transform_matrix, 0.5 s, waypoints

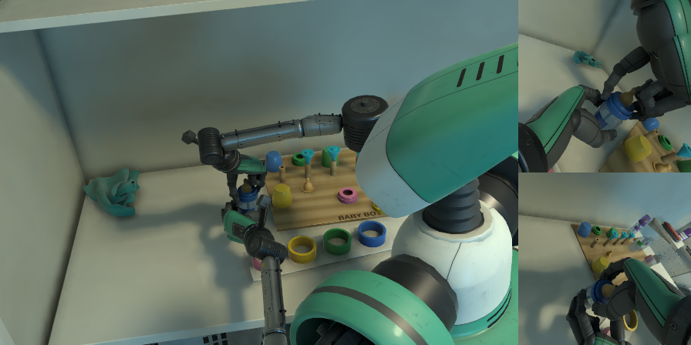R 592 -167 119, 1 -1 -100, -6 -100 1, 46, tips 16 14 124, 24 73 125, 6 76 125, -10 43 56, -22 42 51. L 588 -163 72, 40 -86 -33, -91 -42 0, 46, tips 16 -16 124, 24 -76 125, 7 -77 125, -10 -43 56, -22 -42 51. Base. Camera -126 545 883, 56 -60 -57, -76 -65 -6
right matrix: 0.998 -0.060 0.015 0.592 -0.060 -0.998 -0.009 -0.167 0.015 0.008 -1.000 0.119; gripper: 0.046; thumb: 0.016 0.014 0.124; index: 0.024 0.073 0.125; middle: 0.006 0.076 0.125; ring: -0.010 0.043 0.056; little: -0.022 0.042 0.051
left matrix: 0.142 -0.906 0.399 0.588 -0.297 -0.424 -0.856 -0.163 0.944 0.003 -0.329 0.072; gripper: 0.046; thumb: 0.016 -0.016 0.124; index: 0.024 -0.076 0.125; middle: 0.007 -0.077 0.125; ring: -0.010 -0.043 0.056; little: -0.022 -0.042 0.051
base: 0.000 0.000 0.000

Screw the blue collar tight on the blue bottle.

right matrix: 0.996 0.092 0.007 0.593 0.092 -0.996 -0.003 -0.165 0.007 0.004 -1.000 0.119; gripper: 0.053; thumb: 0.016 0.009 0.124; index: 0.025 0.077 0.126; middle: 0.007 0.080 0.126; ring: -0.011 0.042 0.056
left matrix: 0.150 -0.904 0.400 0.589 -0.303 -0.427 -0.852 -0.162 0.941 0.007 -0.338 0.065; gripper: 0.031; thumb: 0.017 -0.061 0.107; index: 0.021 -0.052 0.119; middle: 0.006 -0.054 0.118; little: -0.021 -0.042 0.051
